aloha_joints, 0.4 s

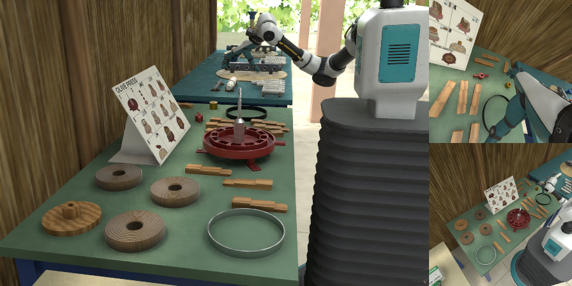R joints 24 50 118 35 -98 42, 478 -428 238, 1 2 -100, 90 -43 0, 96, tips 15 -36 106, 21 130 107, 4 130 108, -13 131 104, -31 124 84. Torso joints 303. Base. Camera 298 1243 560, 16 -92 -36, -99 -17 0
[0.412, 0.881, 2.062, 0.615, -1.719, 0.725, 1.00, 0.015, -0.036, 0.106, 0.021, 0.130, 0.107, 0.004, 0.130, 0.108, -0.013, 0.131, 0.104, -0.031, 0.124, 0.084, 0.303, 0.000, 0.000, 0.000]

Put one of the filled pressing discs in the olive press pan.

[0.418, 0.870, 2.066, 0.605, -1.732, 0.721, 1.00, 0.015, -0.036, 0.106, 0.021, 0.130, 0.107, 0.004, 0.131, 0.108, -0.013, 0.131, 0.104, -0.031, 0.125, 0.084, 0.303, -0.003, 0.020, 0.022]
